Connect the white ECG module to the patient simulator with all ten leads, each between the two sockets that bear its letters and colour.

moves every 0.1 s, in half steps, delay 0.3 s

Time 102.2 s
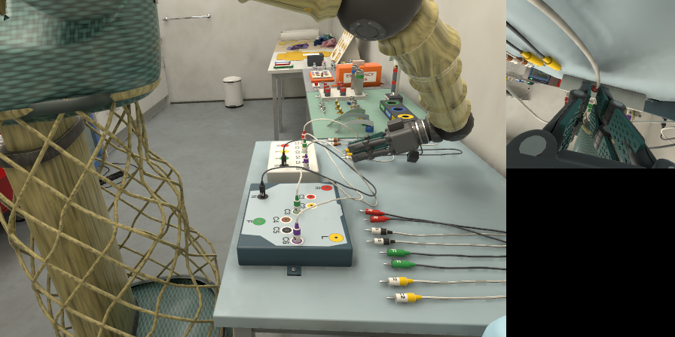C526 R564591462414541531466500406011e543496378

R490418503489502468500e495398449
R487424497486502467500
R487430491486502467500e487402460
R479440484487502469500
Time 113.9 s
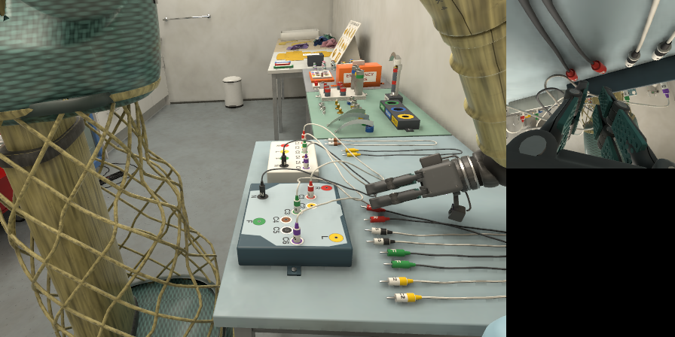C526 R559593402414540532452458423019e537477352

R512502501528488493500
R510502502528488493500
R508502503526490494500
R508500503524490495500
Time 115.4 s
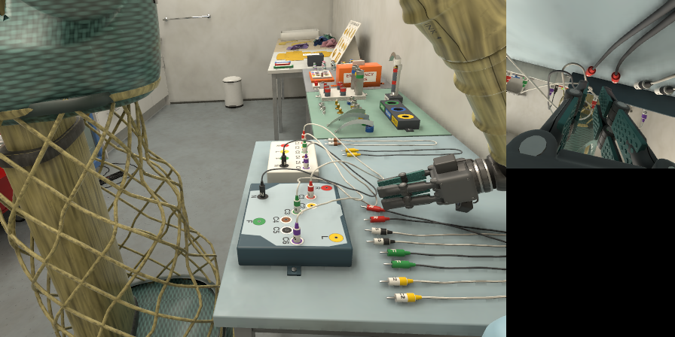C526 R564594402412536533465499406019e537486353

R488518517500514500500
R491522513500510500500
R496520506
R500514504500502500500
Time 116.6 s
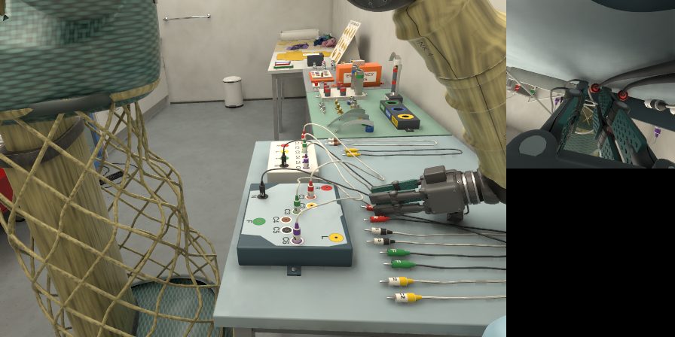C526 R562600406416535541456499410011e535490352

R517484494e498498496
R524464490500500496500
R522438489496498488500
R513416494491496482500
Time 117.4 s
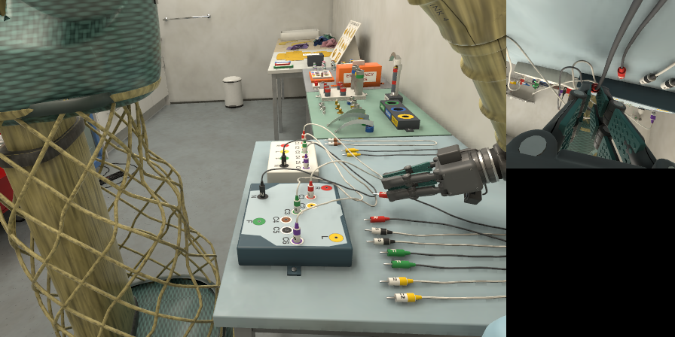C526 R567585403419545537458500409011e533472343

R471418536489492468500e468402467
R459440553489492468500e474420479
R450462571490492467500e484434495
R444482581490492467500e493440508
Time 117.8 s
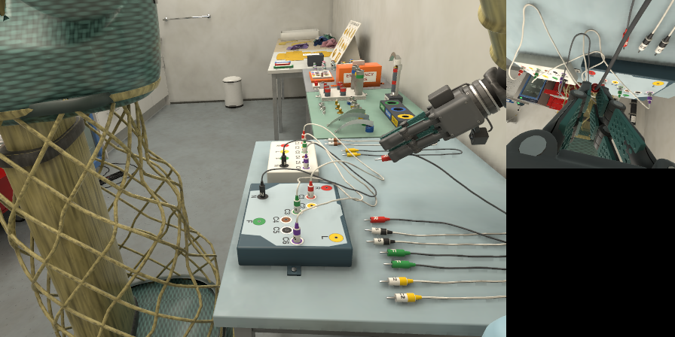C526 R563563407430566528464501407011e526449333

R442494586491494469500e505448524
R441500589494494470500e515452539
R441502589494494470500e520446555
R440504587494494470500e525442573
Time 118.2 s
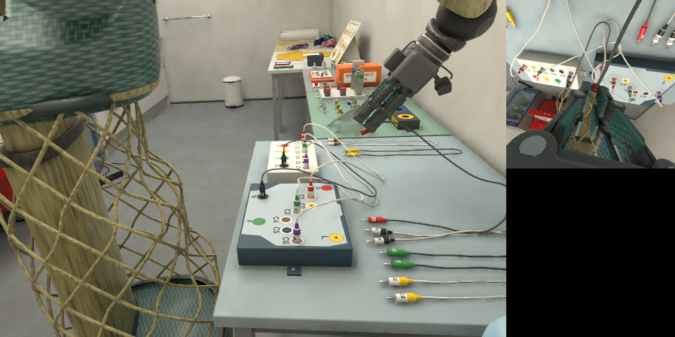C526 R552557422448583518470502405011e525436335

R442504586494494470500e529436591
R442504586492494470500e532430614
R442504586492494470500e531446618
R442506586492494470500e532470614
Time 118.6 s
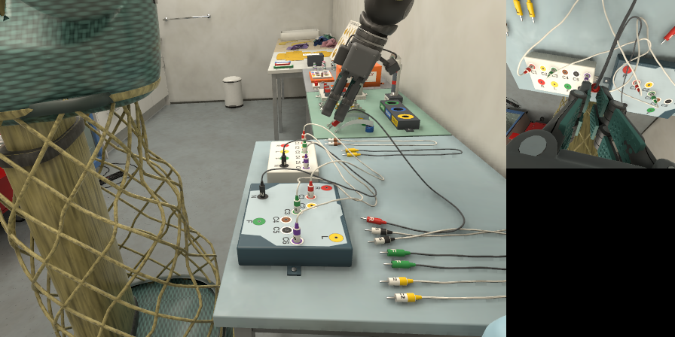C526 R540557442468594511475503403011e530423351

R444504586494494470500e529482617
R446506585494494470500e526482634
R446508585494494470500e520484653
R446518585493494468500e523516647
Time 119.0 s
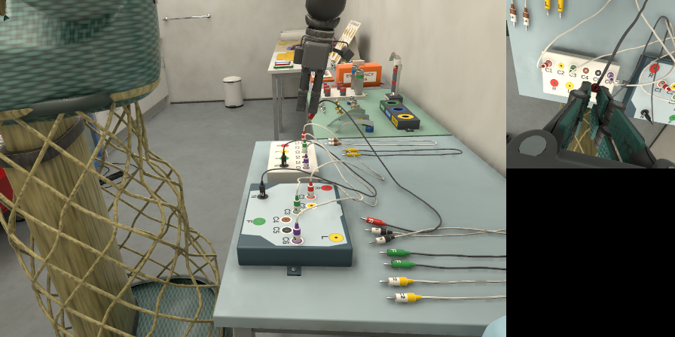C526 R527559461489599504480502402011e537414378

R450540576492494466500e526554643
R463560556495494467500e523574633
R480574532497494472500
R491576513499496480500
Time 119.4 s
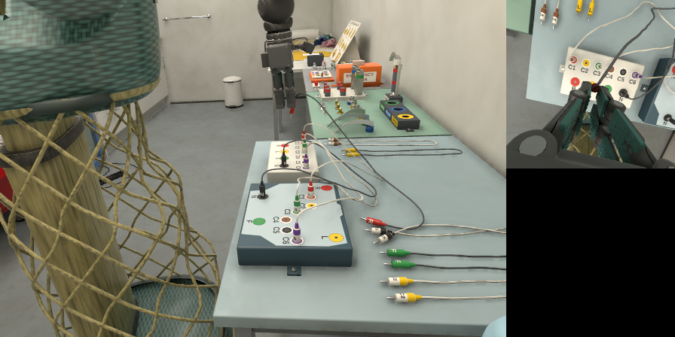C526 R515562479513599498486500401011e543418411

R498564501499498485500
R501548497499498489500
R503528496499498494500
R501514497
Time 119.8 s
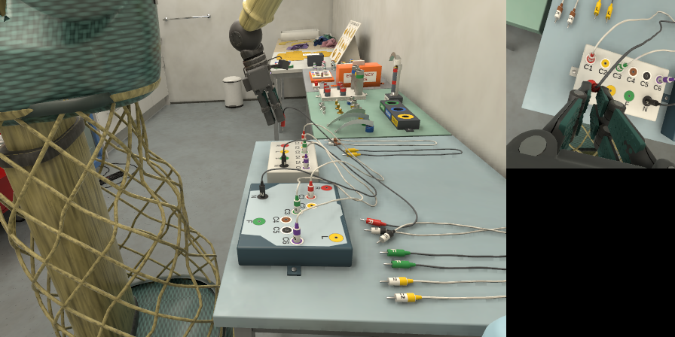C526 R511577486531595497490500401011e546434429

hold
hold
hold
hold
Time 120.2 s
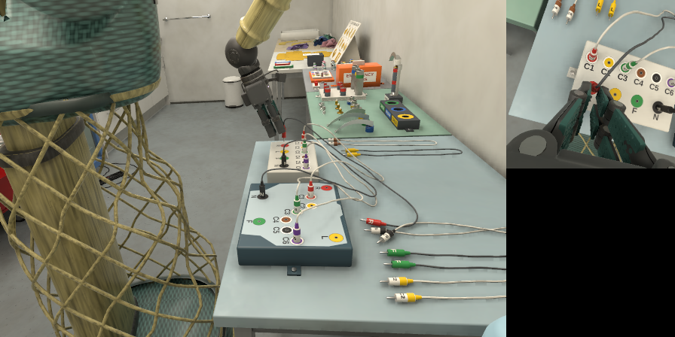C526 R511583486535594497491501400011e547438431

hold
R501504502
R503508501
R502510499
R500510500
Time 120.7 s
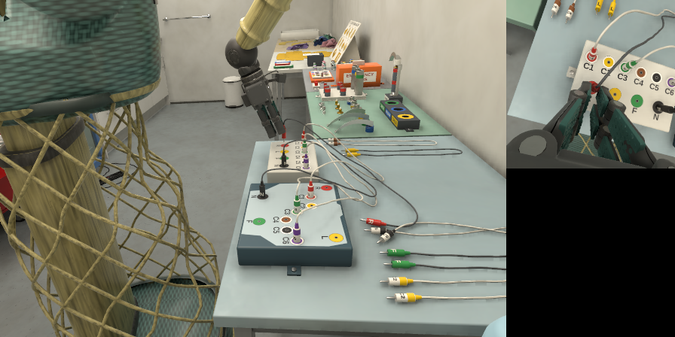C526 R511583486535594497491500400011e547438431

R500510500
R500510500
R500510500
R500510500
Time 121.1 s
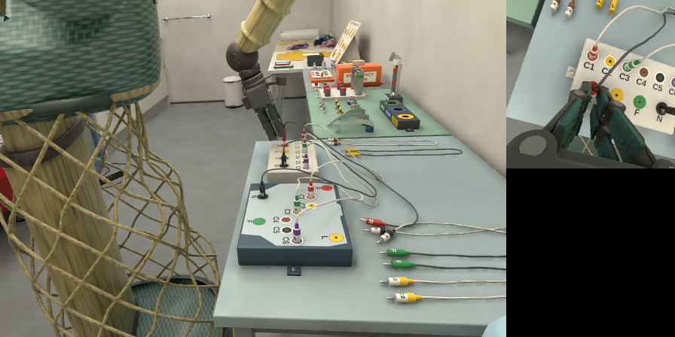C526 R511586486535594497491500400011e547441431

R500512500
R498514501
R498514501
R500516500
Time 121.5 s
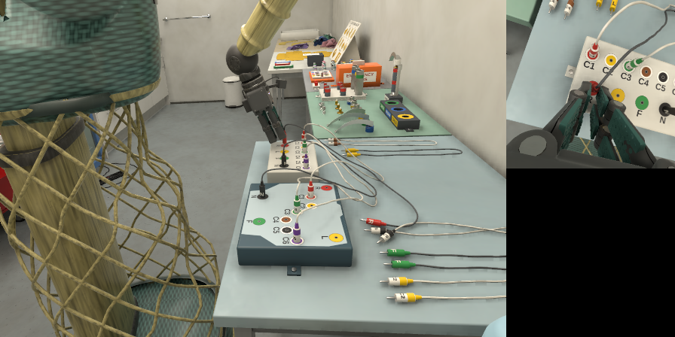C526 R511587485535594497491500400011e547443432

R501520502
R501520502
R498520501
R498522501502500504500
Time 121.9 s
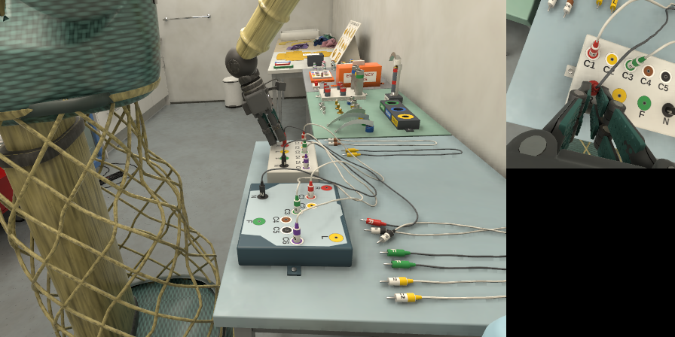C526 R511589485536593497490500400011e548444433

hold
R501500502500500500500
R501500502501500502500
hold
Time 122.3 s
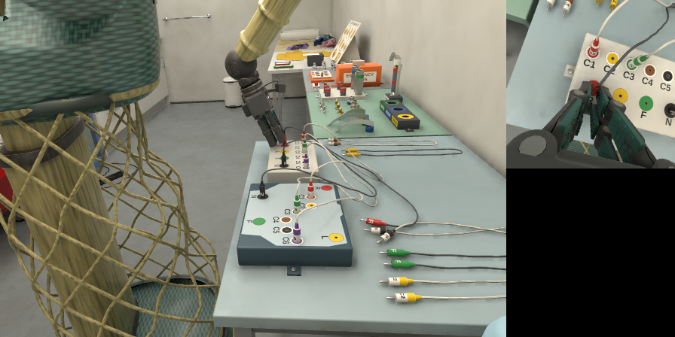C526 R511590485537593497490501400011e548445433

hold
hold
hold
R499500503501498502510
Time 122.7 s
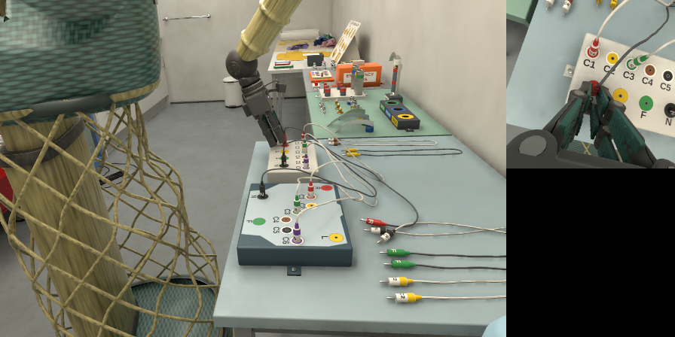C526 R511590485536593497490501401011e548445433

R499500503501498502505
hold
hold
R500496500501500502500
R500482500500502504500
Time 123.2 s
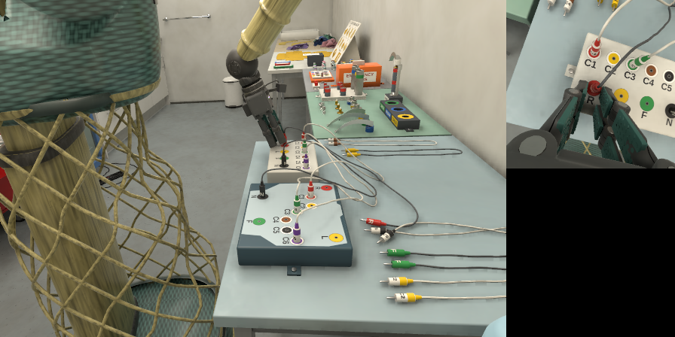C526 R511590486535594497491501400016e548445432

R500462500500502509500
R500438500501502515500
R501420497501504520500
R506408490503506525500
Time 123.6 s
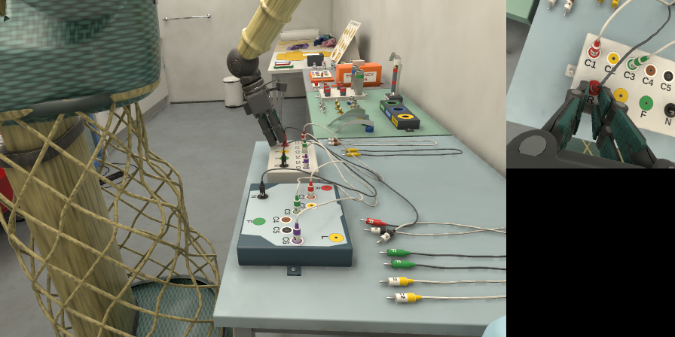C526 R511587486533594497490501401016e547440430

R513412476503506530500
R528434453505506533500
R539460430508506534500e482466351
R545486415507506532500e485500342
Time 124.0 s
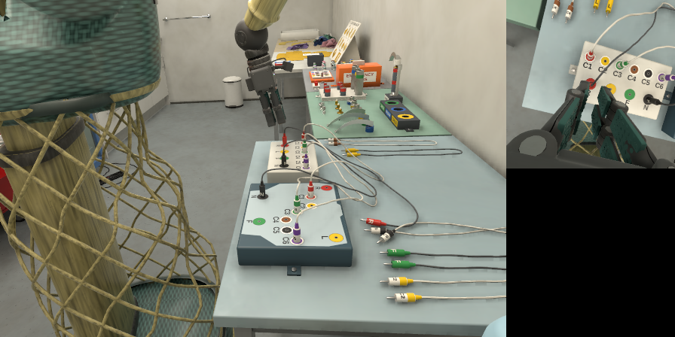C526 R512569484517598498487501401016e544421414

R547500410506506530500e483524348
R547506410507506528500e478538350
R548506412507504528500e473548355
R547506410505504529500e469558364
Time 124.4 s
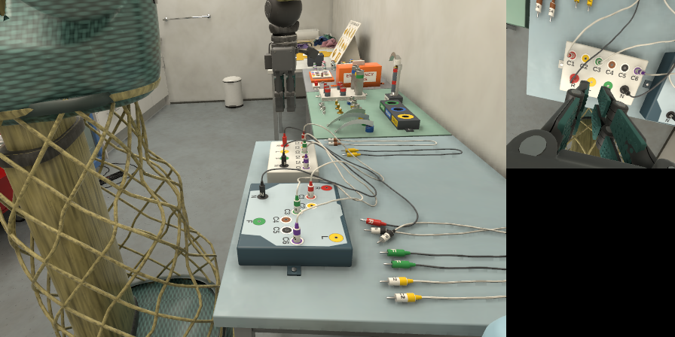C526 R520562468494600503482502402016e540418381

R547506410505504529500e464560377
R548508412507504528500e462560396
R549506414507504528500e464554413
R547506414507504528500e466550427
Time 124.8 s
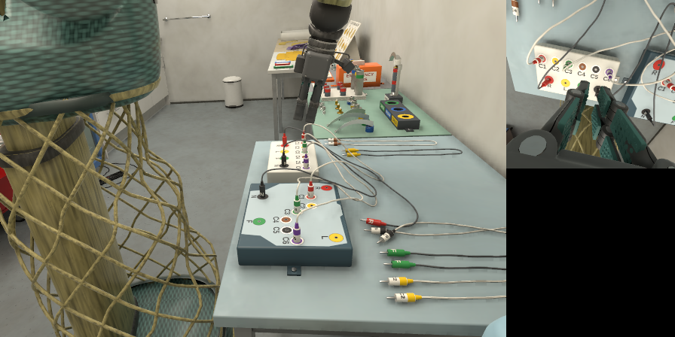C526 R531563448473596509478503403016e533430351

R547506414504504527500e473552440
R546508413504504527500
R548508412507506528500
R549510414507506528500e489540478
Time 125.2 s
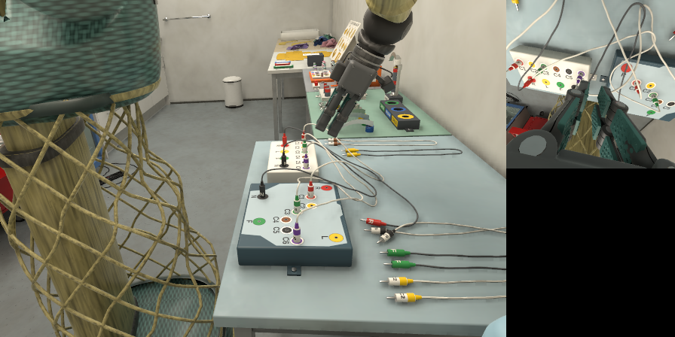C526 R542565429453587516474503404016e525442333

R548512416504504527500e497540490
R544522418505504529500e508550503
R542534426507504532500e516560514
R531554440510504533500
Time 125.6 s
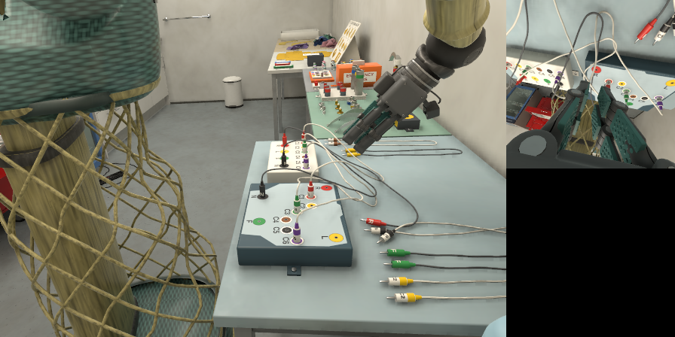C526 R552567409437574522469503405016e522451328

R522570458510506533500
R512578479508506530500
R503576492508504525500
R496564502505502520500e519580542
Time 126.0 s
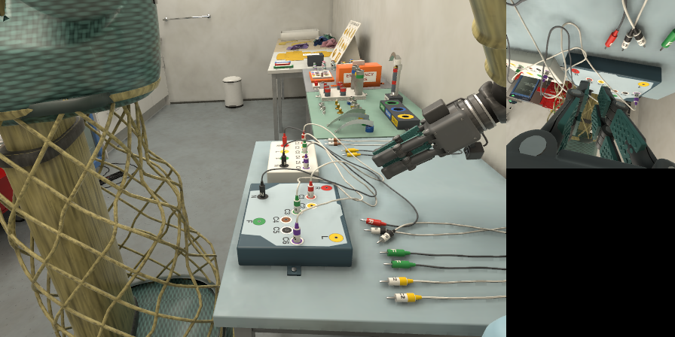C526 R560576393422555530465501406016e527467333

R496550504504502513500
R496532504502502508500
R498516501
R499506503500500500500
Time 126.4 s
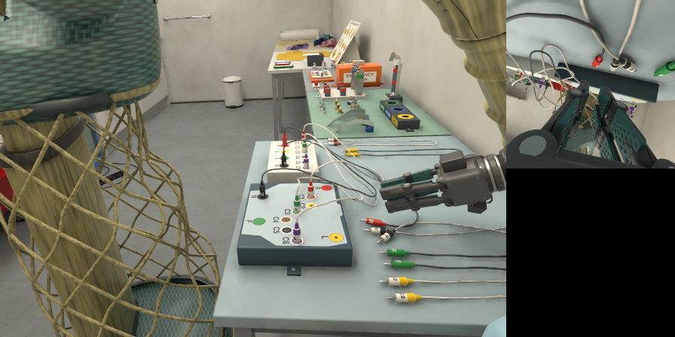C526 R561591391415538536462500408016e531484342

hold
hold
hold
R493506508498504501500
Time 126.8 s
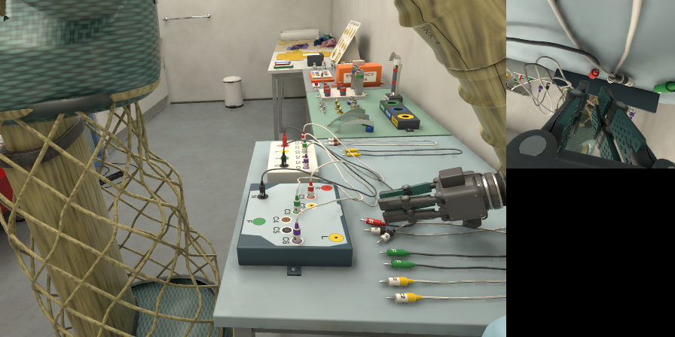C526 R561594391414535537461500408016e532486344

R485514514498508501500
R485522514500508500500
R491526509
R496518504500502500500
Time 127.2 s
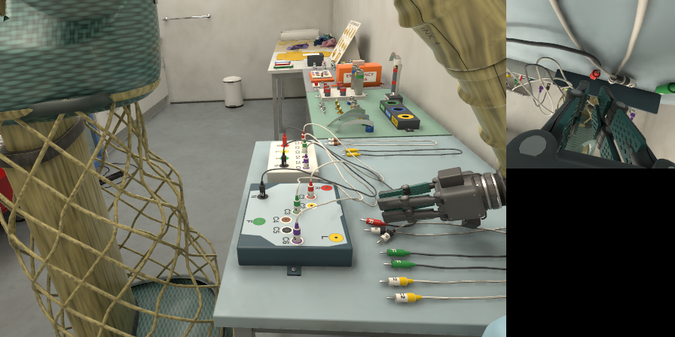C526 R560595392415535538459499409016e531487343

R499508503
hold
hold
R498500501
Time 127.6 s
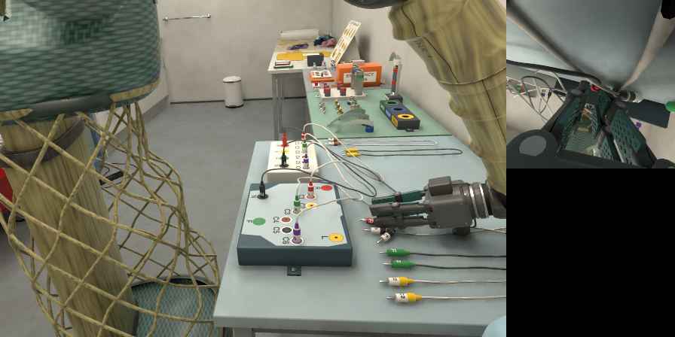C526 R558599394416535541456499410016e531489344

hold
hold
R498500501500500500492
R498500501500500500492
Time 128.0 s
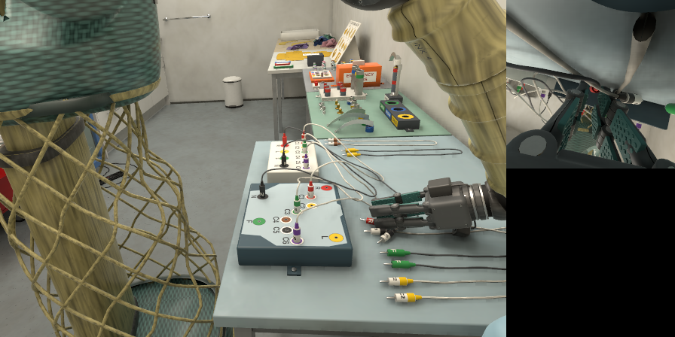C526 R558600393416535541456500410016e531489344

R501500502500500500487
hold
hold
R498500501
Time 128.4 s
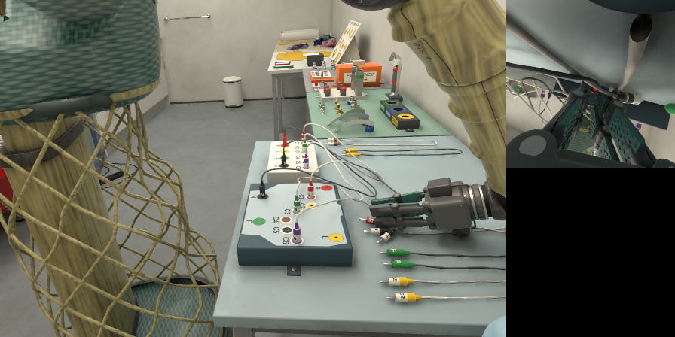C526 R558600393416535541456500410011e531489344

R500498500
R507486496
R514470493498500496500
R513448494495498489500e489450468
R505428497492496479500
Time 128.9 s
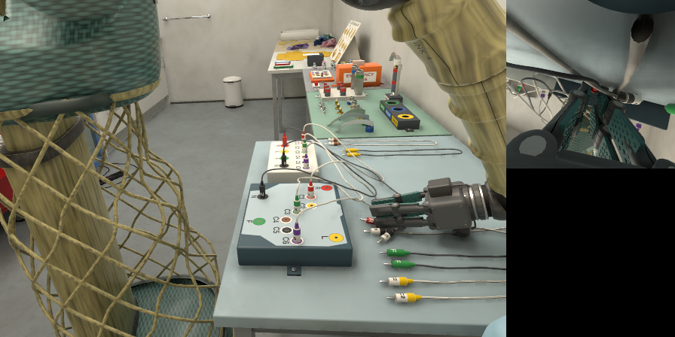C526 R558599393416535541456500410011e531489344

R498418501489494472500
R493414504486492467500
R489416505486490467500e463402447
R487418506488490466500
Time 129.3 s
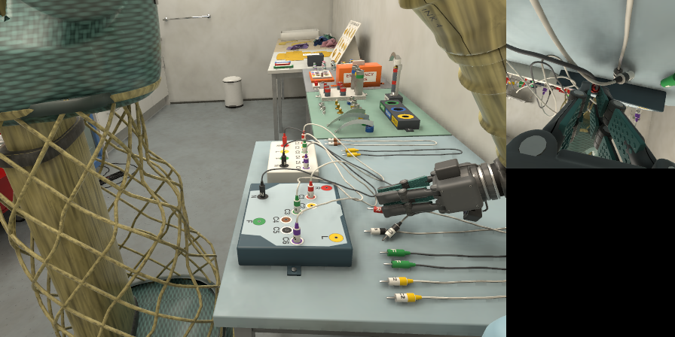C526 R560587392420546537458500409011e528473335

R484428508488492466500
R479438512488492466500
R473448522488492466500e458440465
R468458529488492466500
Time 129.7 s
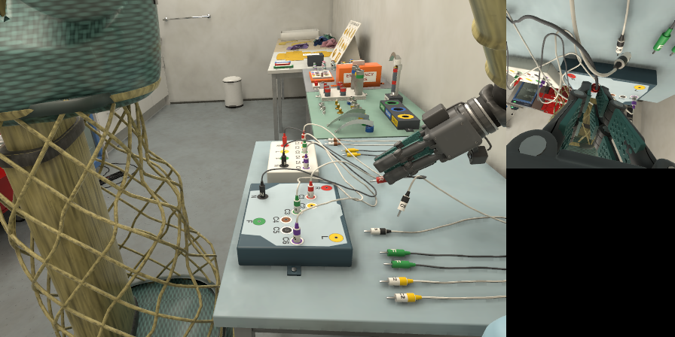C526 R558570393433569526464501407011e519452324

R462472532489492465500
R457482535490492467500
R453490541490492467500e484466495
R451498546489492465500
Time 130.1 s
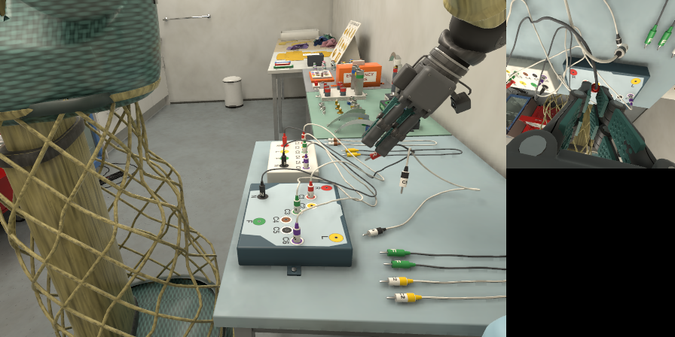C526 R552559398453587515471501404011e511440317

R450504547491492464500
R448508548491492464500e511468522
R451518542492492466500e520480528
R460528536494492465500e529492537
